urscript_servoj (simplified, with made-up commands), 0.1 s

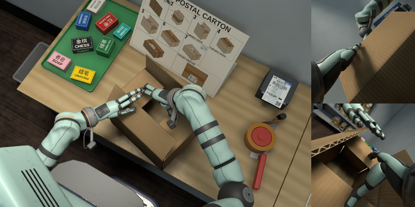R joints 48 29 -50 90 93 -76 -1, 436 -6 199, -8 2 -100, 24 97 0, 81, tips 13 -31 88, 18 110 90, 5 110 91. L joints -19 -1 -17 128 39 -46 -19, 369 77 220, 55 -31 -78, -68 38 -63, 26, tips 47 -87 63, 22 -123 79, 4 -129 85. Torso joints 398. Base. Camera 90 -176 1245, 31 16 -94, 49 -87 1
right: servoj([0.8296, 0.5002, -0.8663, 1.5660, 1.6168, -1.3204, -0.0090])
right: rq_move(0)
right: set_thumb([0.013, -0.031, 0.088])
right: set_index([0.018, 0.110, 0.090])
right: set_middle([0.005, 0.110, 0.091])
left: servoj([-0.3304, -0.0182, -0.3039, 2.2294, 0.6768, -0.7966, -0.3396])
left: rq_move(172)
left: set_thumb([0.047, -0.087, 0.063])
left: set_index([0.022, -0.123, 0.079])
left: set_middle([0.004, -0.129, 0.085])
set_torso([0.398])
set_base([0.000, 0.000, 0.0000])

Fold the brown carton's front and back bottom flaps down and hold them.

right: servoj([0.8280, 0.5020, -0.8651, 1.5660, 1.6193, -1.3205, -0.0094])
right: set_thumb([0.014, -0.031, 0.089])
right: set_index([0.018, 0.111, 0.090])
right: set_middle([0.004, 0.107, 0.093])
left: servoj([-0.3136, -0.0184, -0.3011, 2.2143, 0.6626, -0.8153, -0.3218])
left: rq_move(180)
left: set_index([0.024, -0.119, 0.083])
left: set_middle([0.004, -0.130, 0.085])
set_torso([0.397])
set_base([0.000, 0.000, -0.0001])
